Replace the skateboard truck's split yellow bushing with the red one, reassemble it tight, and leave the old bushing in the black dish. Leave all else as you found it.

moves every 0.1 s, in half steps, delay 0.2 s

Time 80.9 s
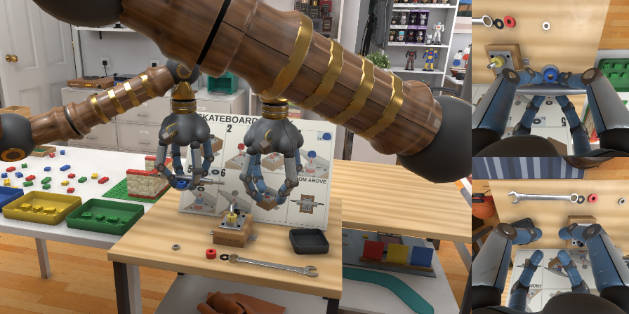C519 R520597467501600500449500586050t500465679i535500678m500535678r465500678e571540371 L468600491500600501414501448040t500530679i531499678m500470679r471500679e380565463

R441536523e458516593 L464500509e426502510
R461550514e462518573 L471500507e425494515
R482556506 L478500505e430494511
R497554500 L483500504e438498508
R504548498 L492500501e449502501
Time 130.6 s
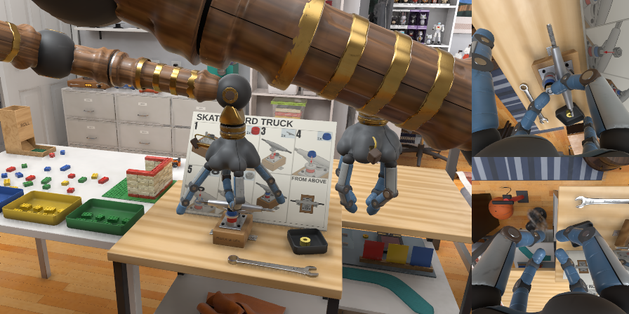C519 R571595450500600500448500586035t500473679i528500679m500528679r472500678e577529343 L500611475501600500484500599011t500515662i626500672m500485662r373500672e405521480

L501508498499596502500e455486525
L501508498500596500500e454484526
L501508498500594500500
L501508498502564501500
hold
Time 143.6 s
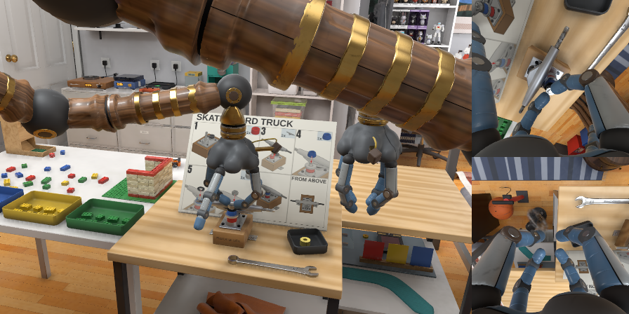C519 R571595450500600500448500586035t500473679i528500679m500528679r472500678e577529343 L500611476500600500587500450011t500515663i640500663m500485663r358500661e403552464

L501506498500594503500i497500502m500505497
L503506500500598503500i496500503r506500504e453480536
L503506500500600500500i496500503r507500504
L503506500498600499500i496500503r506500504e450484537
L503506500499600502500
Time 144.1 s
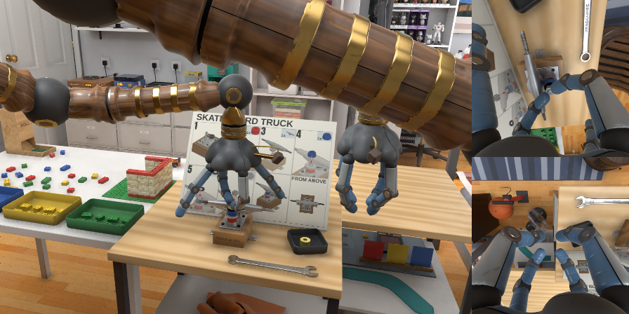C519 R571595450500600500448500586035t500473679i528500679m500528679r472500678e577529343 L500611475500600501530501405011t500515663i634500667m500485663r369500668e403547469

L503506500499600502500
L503506500499598502500e454480532
L503506500500596500500
L503506500500594500500e452480532
L503506500500594500500
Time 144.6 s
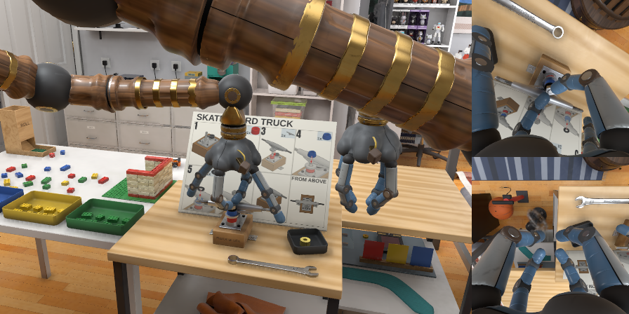C519 R571595450500600500448500586035t500473679i528500679m500528679r472500678e577529344 L500611475500600500440500420011t500515663i631500669m500485663r373500672e403539473

L503506500499596502500
L503506500499596502500e456480531
L503506500500594500500
L503506500500594500500
L504506501500594500500e457478529
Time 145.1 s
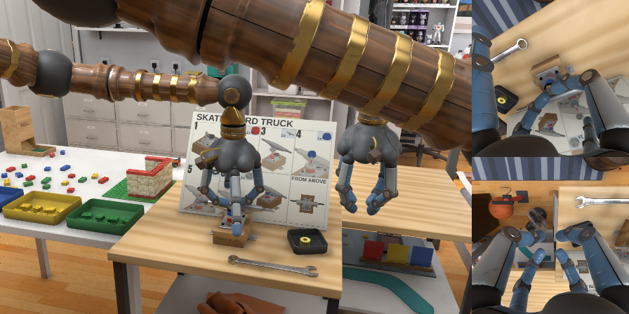C519 R571595450500600500448500586035t500473679i528500679m500528679r472500678e577529343 L500611475500600500400500500011t500515663i631500669m500485663r373500672e403532477

L504506501500594500500
L503506500500594500500
L504506498500596500500e457484526
L504506498500596500500
L504506498502594501500e463468529
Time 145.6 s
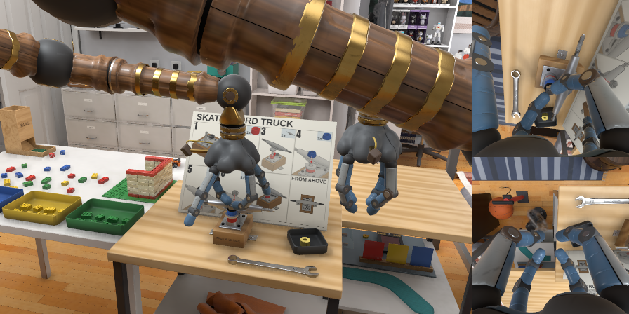C519 R571595450500600500448500586035t500473679i528500679m500528679r472500678e577529343 L500611475500600500438500579011t500515663i631500669m500485663r373500672e403527479

L504506498502594501500
L504506498499594502500e460478526
L503506500499594502500
L503506500500596500500e454482526
L503506500500596500500
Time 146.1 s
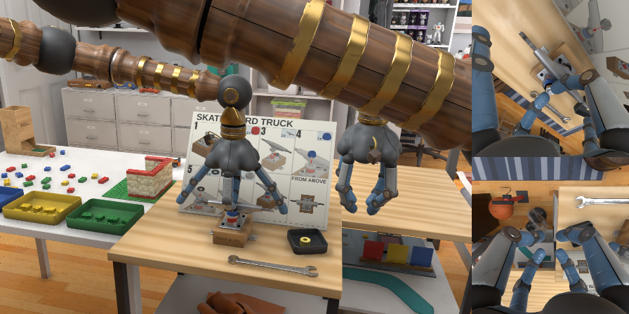C519 R571595450500600500448500586035t500473679i528500679m500528679r472500678e577529343 L500611476500600500525500597011t500515663i631500669m500485663r373500672e405520480

L503506500500594500500e454482526
L503506500500572500500
L503506500500534500500
hold
hold
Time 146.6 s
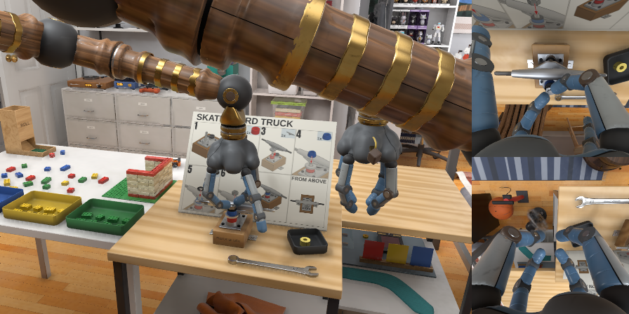C519 R571595450500600500448500586035t500473679i528500679m500528679r472500678e577529343 L500611476500600500586500551011t500515663i631500669m500485663r373500672e406516481

Li501500499m500503498
L501506498500500500500t500499499i501500500m500501499
Lt500501500m500499500
L504504498500494500500t500502500
L504504498500460500500t500502500i499500501m500497500e450520518
L503504500500424500500t500503500m500497500
L502502501500408500500t500504500m500496500
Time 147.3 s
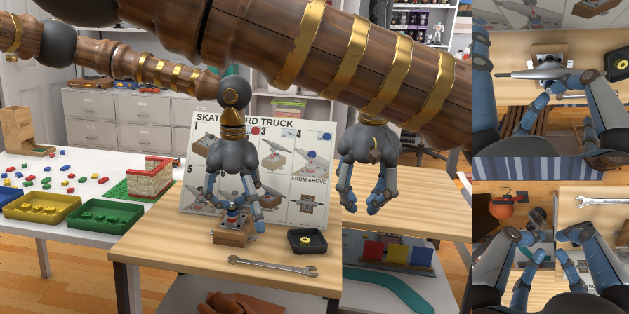C519 R571595450500600500448500586035t500473679i528500679m500528679r472500678e577529343 L500611475500600500586500551012t500515662i632500669m500484662r373500672e406516481

L503502500502404501500e450512518
L504502498502404501500i505500496r493500495
L504504498500406500500r487500491e450514518
L503502500500406500500i505500496r486500490
L503502500500406500500i513500489r489500492
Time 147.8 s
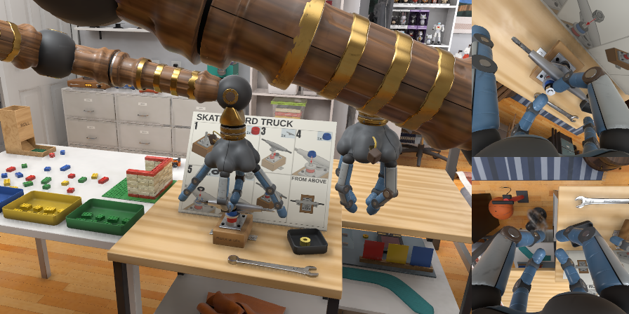C519 R571595450500600500448500586035t500473679i528500679m500528679r472500678e577529343 L500612475500600500520500598021t500520663i632500669m500480663r372500671e405522480

L504504498500406500500r493500494e452516517
L504502498500404500500r495500496
L503502500502406501500
L503504500502406501500e453522512
L503504500500406500500i503500497
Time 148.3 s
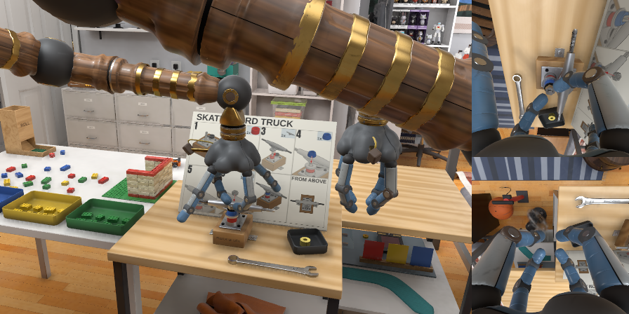C519 R571595450500600500448500586035t500473679i528500679m500528679r472500678e577529343 L500611475500600500435500576021t500520663i640500663m500480663r356500659e403527479

L503502500500406500500
L503502500500406500500e451526511
L503502500500406500500i503500497
L504504498500406500500e451528508
L504504498500404500500
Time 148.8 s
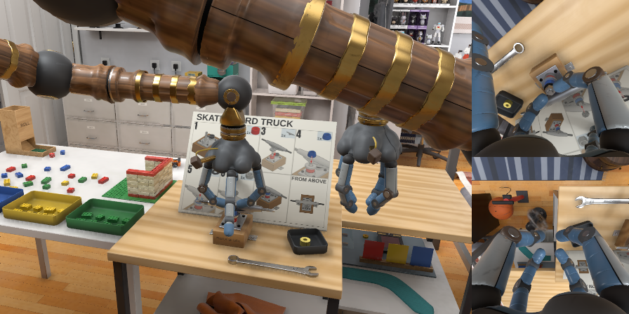C519 R571595450500600500448500586035t500473679i528500679m500528679r472500678e577529343 L500611476500600500400500495021t500520663i638500664m500480663r354500658e403533476

L503502500500402500500e452530507
L501502498500402500500i506500495
L503502500502402501500
L504504498502400501500e456536499
L503504500500400500500i505500496
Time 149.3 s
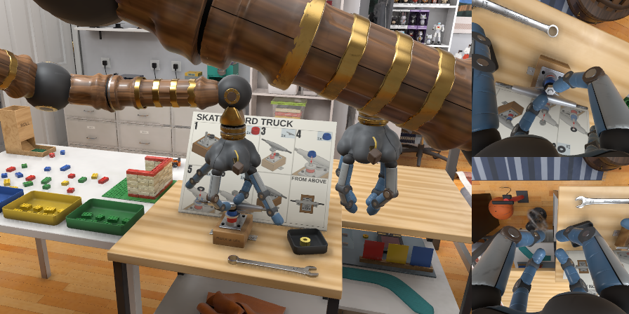C519 R571595450500600500448500586035t500473679i528500679m500528679r472500678e577529343 L500611475500600500445500417021t500520663i637500665m500480663r354500658e402540473

L503502500500402500500i505500496e454536498
L503504500502402501500i505500496
L503504500502402501500i504500496e460538495
L503504497500402500500
L503502500502404501500e460538492
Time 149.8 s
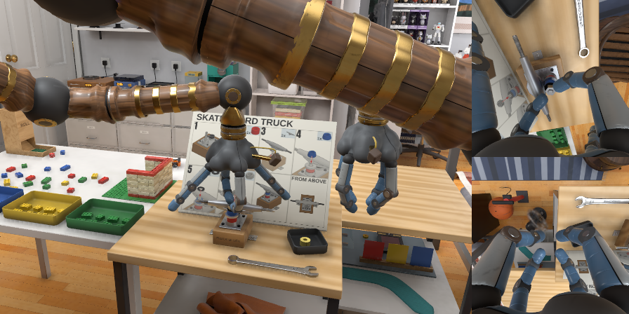C519 R571595450500600500448500586035t500473679i528500679m500528679r472500678e577529343 L500611476500600500537500407021t500520663i643500660m500480663r354500658e403547468

L503502500503434500500
hold
L504504498500498500500
hold
L503502500t500499500m500501500
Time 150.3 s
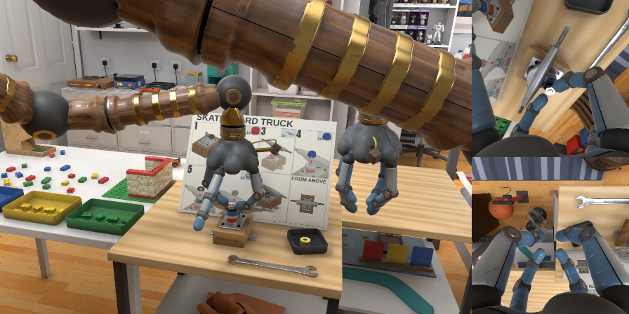C519 R571595450500600500448500586035t500473679i528500679m500528679r472500678e577529343 L500612475500600500587500451021t500520663i646500658m500480663r354500658e403553464

Lt500495500m500505500
L501502498502500501500
Lt500495500m500505500
L504502498500502500500t500500501m500505500
L504504498500534500500t500501500m500502500
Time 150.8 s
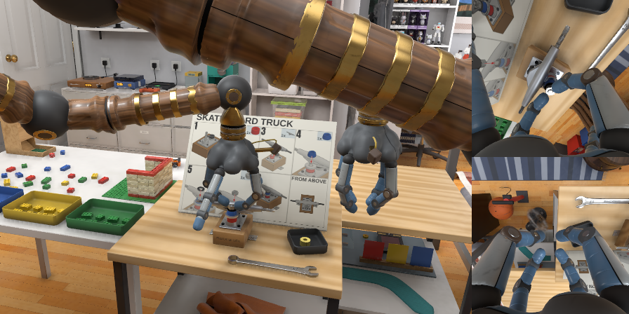C519 R571595450500600500448500586035t500473679i528500679m500528679r472500678e577529343 L500612475500600500587500450014t500516663i646500658m500483663r354500658e403553464

L503504500500576500500t500498498i498500502m500503497r502500502e454490532
L503504500499596502500t500496497i494500505m501504496r506500505
L504506498499600502500t500496498i492500506r507500506
L503504500500600500500i492500506r507500506e453484536
L503504500500600500500t500497499i492500506m500505498r508500506
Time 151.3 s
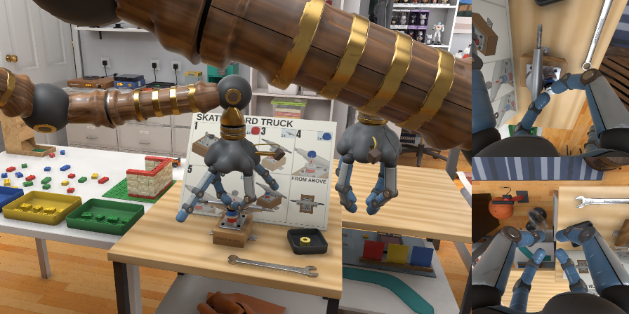C519 R571595450500600500448500586035t500473679i528500679m500528679r472500678e577529344 L500611475500600500555500416012t500516663i644500659m499484663r356500659e403549467

L503504500499600502500i494500505r505500504e455480535
L503504500499598502500i493500505
L503506500499598502500t500497498i493500505r502500502e453480534
L503506500497600500500i495500503r501500500
L503506500499598502500
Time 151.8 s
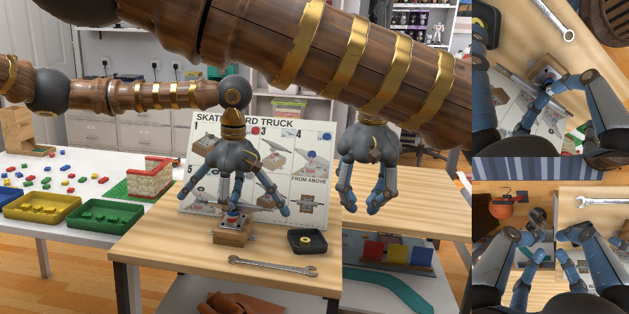C519 R571595450500600500448500586035t500473679i528500679m500528679r472500678e577529343 L500611475500600501463501407012t500515663i632500668m499484663r365500667e403541472

L504506498500596500500e454480532
L504506498500596500500
L503506500499596502500
L504506498499594502500e457480529
L504506498500594500500
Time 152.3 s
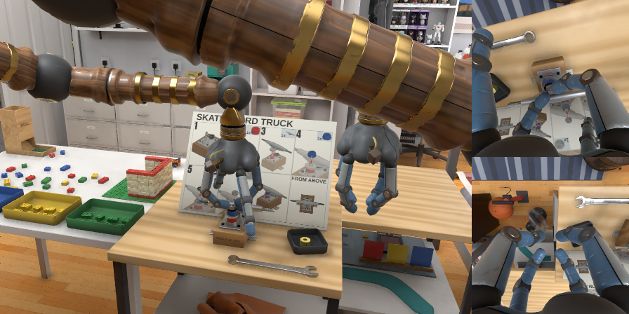C519 R571595450500600500448500586035t500473679i528500679m500528679r472500678e577529344 L500611475500600501403500476012t500516663i627500671m500484663r371500671e403534476

L501506498500594500500
L503506500499594502500e455480528
L504506498499596502500
L504506498500596500500
L503504497500594500500e455482528
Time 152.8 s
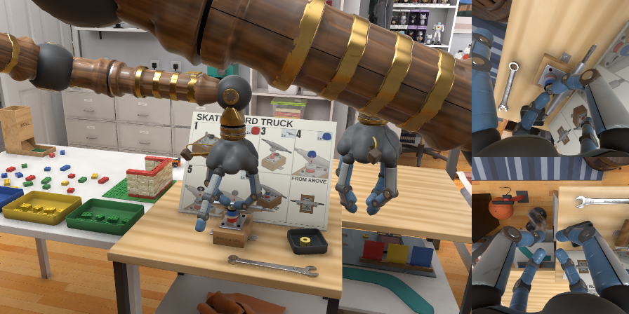C519 R571595450500600500448500586035t500473679i528500679m500528679r472500678e577529343 L500611475500600500421500562012t500516663i627500671m500484663r372500671e404528478

L501504498500594500500e457466532
L503506500500596500500
L503506500502596501500e460476526
L503504500502594501500
L503504500500594500500i499500500m498504498r493500495e457482526
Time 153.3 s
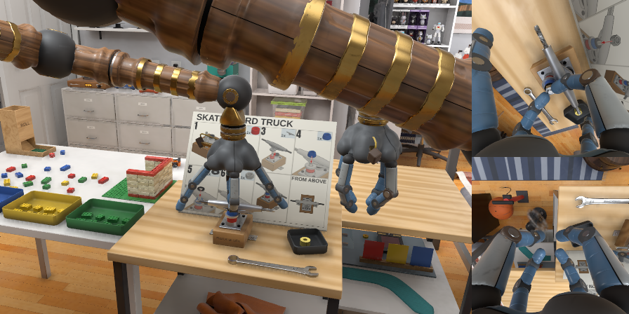C519 R571595450500600500448500586035t500473679i528500679m500528679r472500678e577529343 L500612475500600500502500600012t500515663i627500671m500484663r372500671e405521480

L503506500500594500500
L503506500500594500500
L503504500499566502500e455488525
L503504500500526500500
hold
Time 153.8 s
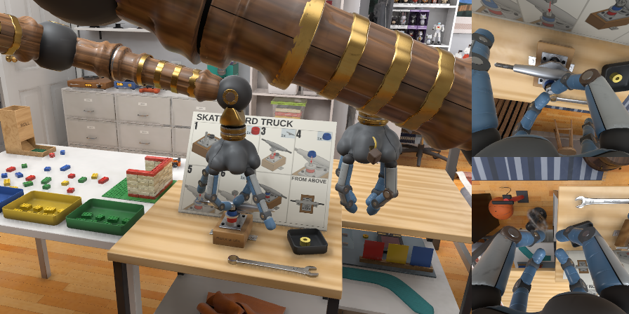C519 R571595450500600500448500586035t500473679i528500679m500528679r472500678e577529343 L500612475500600500580500560012t500515663i626500671m499484663r369500670e406517481

hold
hold
L503504500500500500500t500499499m500502499r499500499
Lt500501500m500499500r499500500
L504504498500494500500
L504504498500460500500t500502500m500498500r498500499e450518518
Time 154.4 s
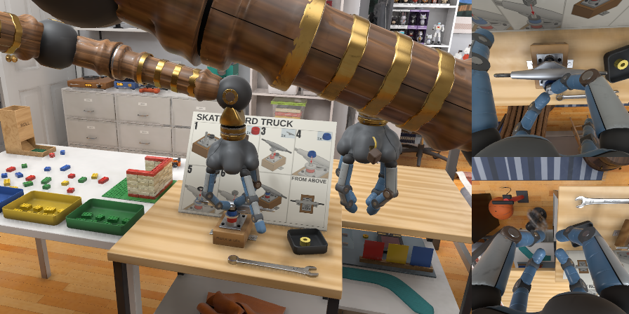C519 R571595450500600500448500586035t500473679i528500679m500528679r472500678e577529343 L500612475500600500587500549012t500516663i626500671m499484663r369500670e406516481

L503504500500424500500t500503500m500497500r499500500
L502502501500408500500t500504500m500496500
L503502500502404501500i506500496r496500497e450512518
L504502498502404501500i512500493m501498500r492500494
L504502498500406500500i512500492r494500495
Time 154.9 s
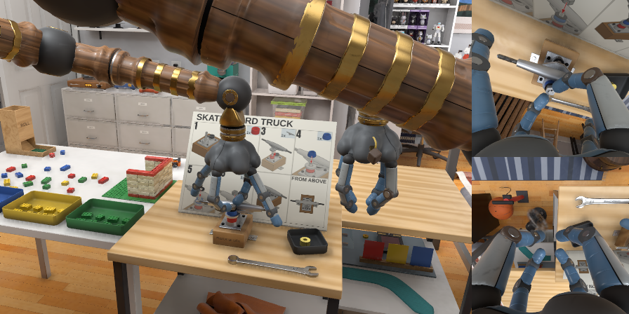C519 R571595450500600500448500586035t500473679i528500679m500528679r472500678e577529343 L500612475500600500555500584018t500519663i626500671m499481663r368500669e405521480

L503502500500406500500i511500492r494500495e450516518
L503504500500406500500i507500494r492500493
L504504498500406500500i506500495
L503502500500406500500i504500497r494500495e453520515
L503502500502404501500
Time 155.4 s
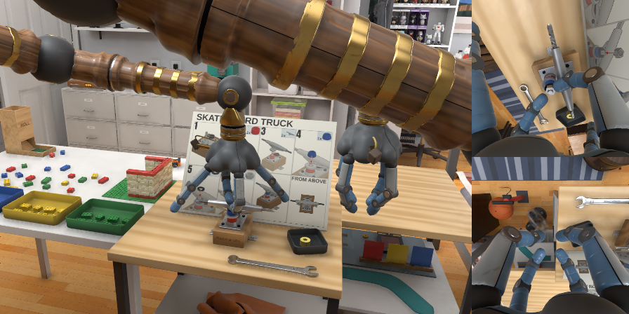C519 R571595450500600500448500586035t500473679i528500679m500528679r472500678e577529343 L500612475500600500467500594022t500521663i642500661m500479663r360500663e404526479

L504502498500404500500e451520514
L503502500500406500500
L503502500500406500500
L503504500500406500500e454526511
L503504500502406501500
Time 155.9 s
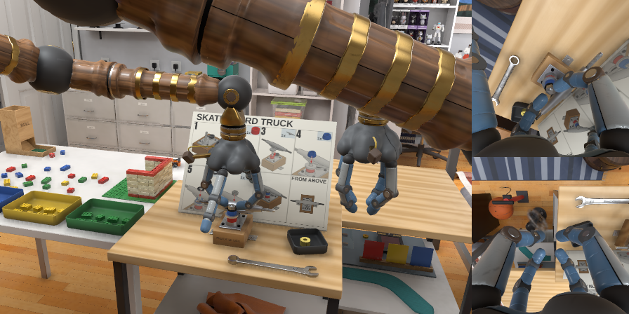C519 R571595450500600500448500586035t500473679i528500679m500528679r472500678e577529343 L500612475500600500405500530022t500521663i646500658m500479663r354500657e403531477

L503504500502406501500
L504502498500406500500e452530507
L503502500500404500500
L503502500500402500500e452532504
L503504497500400500500
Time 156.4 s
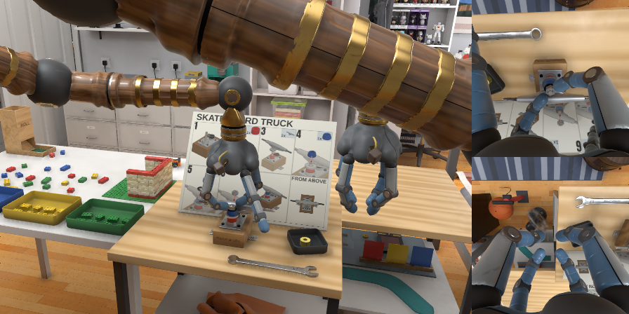C519 R571595450500600500448500586035t500473679i528500679m500528679r472500678e577529343 L500612475500600500418500443022t500521663i646500658m500479663r354500657e403538474

L503502500502400501500e455536501
L503504500502402501500
L503504500503402500500e454538498
L504504498501400498500
L503502500500400500500e458538493
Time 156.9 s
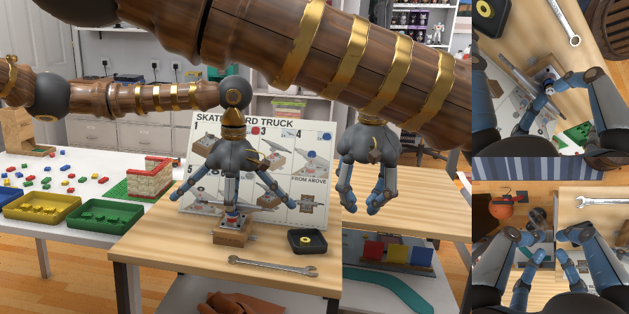C519 R571595450500600500448500586035t500473679i528500679m500528679r472500678e577529343 L500612475499600500499500400022t500521663i646500658m500479663r354500657e403545470

L503504500502402501500
L503504500502404501500
L504504498500436500500e459530499
L501502498502476501500
L503502500
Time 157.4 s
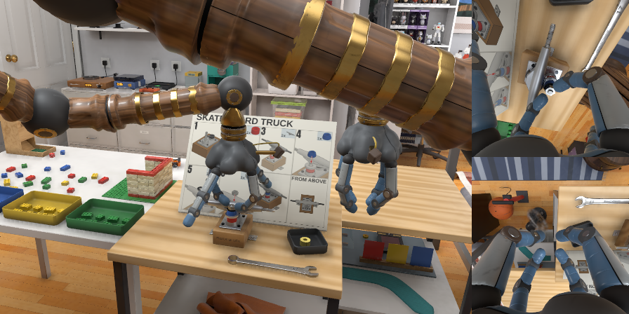C519 R571595450500600500448500586035t500473679i528500679m500528679r472500678e577529343 L500612475500600499581500442022t500521663i646500658m500480663r354500657e403553464

hold
L504502498500500500500t500498500m500502500
L503502500500484500500t500495500m500505500
L503504500501464498500t500495500m500505500
L503504497500470500500t500495500m500505500
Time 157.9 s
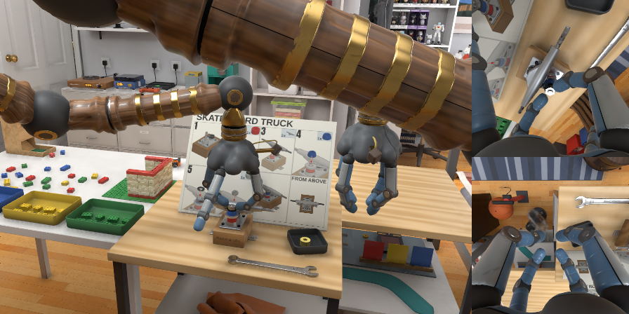C519 R571595450500600500448500586035t500473679i528500679m500528679r472500678e577529344 L500612475499600500587500451021t500520663i646500658m500480663r354500657e404553464

L501502498500490500500t500495500m500501500
L503502500500532500500t500499499m500502498
L503504500500576500500t500498497i498500502m500505496r503500502e454492532
L503506500500598500500i494500505r506500505
L503504500500602500500i493500506r507500506e453484536
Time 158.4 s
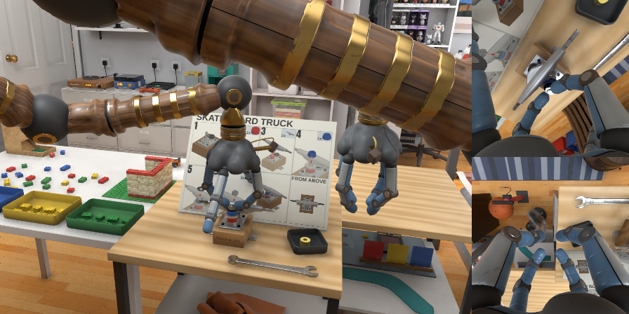C519 R571595450500600500448500586035t500473679i528500679m500528679r472500678e577529343 L500611475500600500591500458011t500514664i646500658m500484664r354500657e403554463

L503504500500600500500i493500505r508500506
L503504500500600500500i494500505r508500506e455480538
L504504498499600502500i494500504r506500505
L504504498499600502500i494500504r507500504
L504502498500600500500i497500502r504500502e455480535
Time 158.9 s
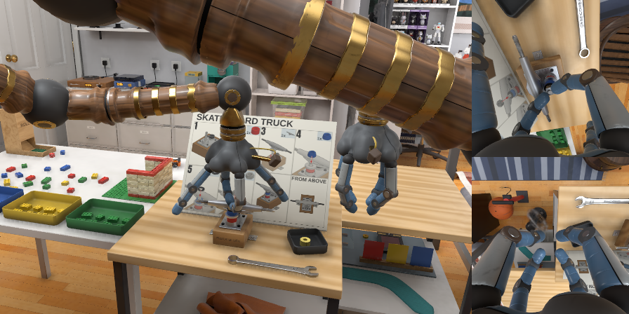C519 R571595450500600500448500586035t500473679i528500679m500528679r472500678e577529343 L500612475500600500518500402011t500515662i637500665m500484663r364500666e402546469

L503504500500598500500i496500502r501500501
L503504500499596502500i496500502r503500502
L503502500499594502500e456480533
L503502500500594500500t500497499i497500502m500504498r499500499
L503504500500596500500r500500499
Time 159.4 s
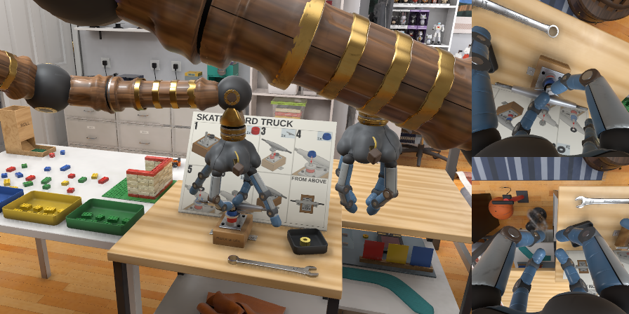C519 R571595450500600500448500586035t500473679i528500679m500528679r472500678e577529343 L500612475500600500431500428011t500515662i629500670m500485662r369500670e402539473

L504504498500596500500r501500500e457480529
L504504498499596502500
L504504498499596502500e457478529
L504504498500596500500
L504504498500596500500
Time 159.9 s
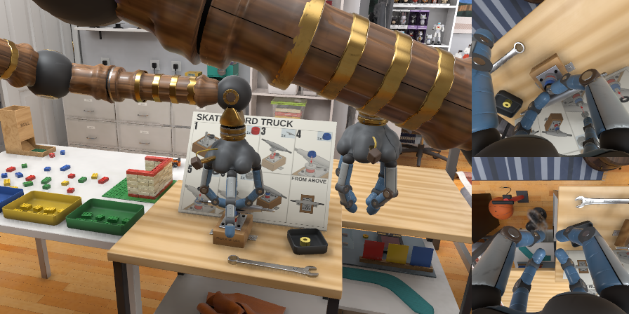C519 R571595450500600500448500586035t500473679i528500679m500528679r472500678e577529343 L500612475500600500401500512011t500515663i626500672m500485663r373500671e403532477

L503504500500596500500e457480529
L504504498500596500500
L504504498500594500500
L504504498500594500500e458478527
L504504498500596500500
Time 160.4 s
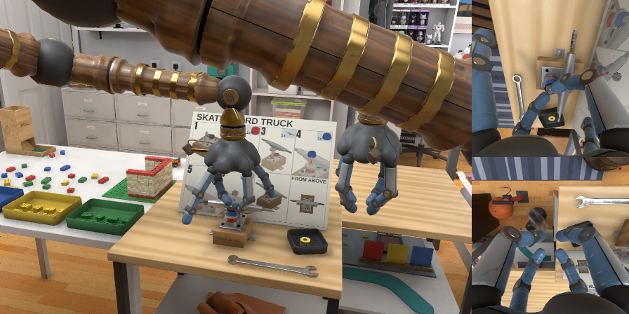C519 R571595450500600500448500586035t500473679i528500679m500528679r472500678e577529343 L500612475500600500450500586011t500515663i626500672m500485663r373500671e404526479

L504504498500596500500
L504504498500596500500e457482526
L504504498500596500500
L501504498502596501500e461472527
L502504501500594500500e460468529
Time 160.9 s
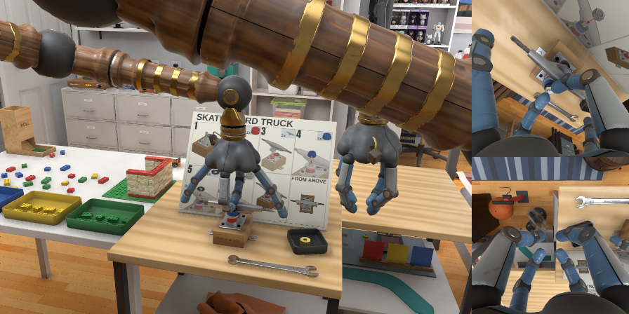C519 R571595450500600500448500586035t500473679i528500679m500528679r472500678e577529343 L500612475500600500538500592011t500515663i626500672m499485663r373500671e405521480

L502504501500562500500t500496497m504504497
L502504501500524500500
hold
hold
Lt500497498m504504498
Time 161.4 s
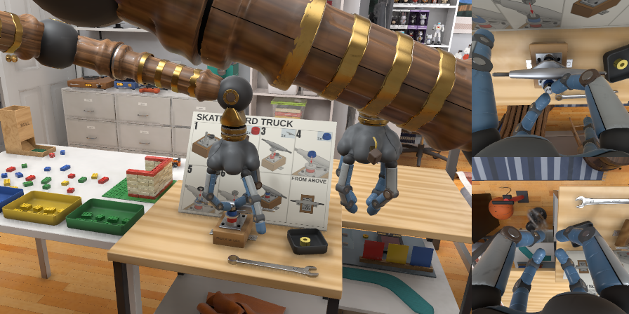C519 R571595450500600500448500586035t500473679i528500679m500528679r472500678e577529343 L500612475500600500587500549013t500515663i626500672m497483663r373500671e406516481

L500504503500496500500t500499499m502502499
Lt500501500m500499500
L500502503t500501500
L502496501t500502500m499497500
L503488500502500501500t500503500m500497500
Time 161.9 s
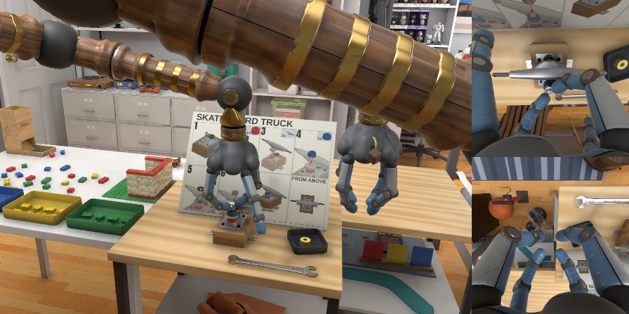C519 R571595450500600500448500586035t500473679i528500679m500528679r472500678e577529343 L500612475500600500586500550013t500516663i626500672m498483663r373500671e406516481

L503480500t500505500i506500497m501495500r495500497
L503476500t500505500i512500492m502496500r488500492
L503486500i513500491r487500491
Li506500495r488500491
Li506500495m501499500r492500494
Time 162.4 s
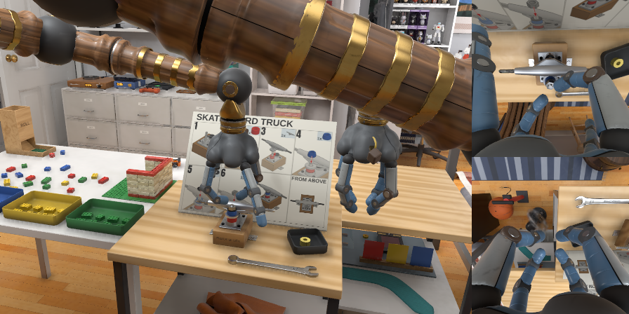C519 R571595450500600500448500586035t500473679i528500679m500528679r472500678e577529343 L500607475500600500586500550025t500522663i635500667m499478663r365500666e406514482

Li506500495r495500496
R500504500 L503498500t500502500i507500494m501498500r498500498
R487508500500506500500 L503482500t500508500m500492500r499500499
R472512499500512500500 L503464500t500512502m500487503
R459516499500518500500 L494454500498492499500t500514508i502500498m500483510e436470535
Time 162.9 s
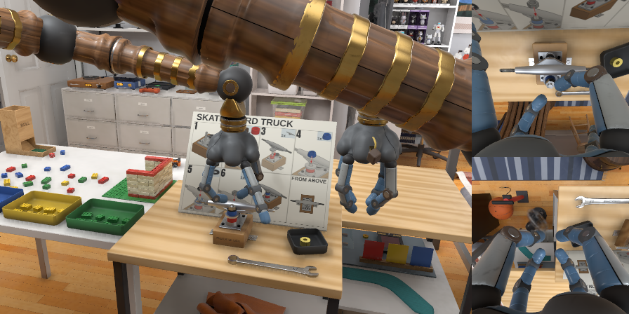C519 R571595450500600500449500586035t500473679i528500679m500528679r472500678e577529343 L500606475500600500586500550029t500524663i645500659m500476663r355500659e406514482

R450518500499524502500 L480450502500484497500t500514514m500486513e420464542
R440522499499532502500 L456456499500476497500t500515512m500484511
R430526499500542500500e488532539 L433464501498468496500t500516506m500482506
R422528499500552500500e482540543 L412476501495460493500t500519502m500481502
R419528499502558501500e474550546 L401484502495452493500t500517500m500481501
